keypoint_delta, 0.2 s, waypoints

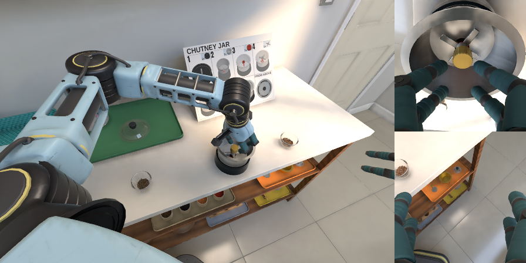R 472 354 196, 25 77 59, 92 0 -39, 112, tips 19 -66 131, 19 66 131, -19 66 131, -19 -66 131. L 139 448 355, 25 95 19, -59 0 81, 30, tips 18 23 131, 19 -23 131, -19 -23 131, -19 23 131. Base. Head 32 48. Camera 545, 0 74 67, 100 0 0

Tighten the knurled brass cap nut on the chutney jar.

R500500500t500500500i500500500m500500500r500500500 L504500496472499507501498524t500499500i500500500m500501500r500500500 B500500500 E499500
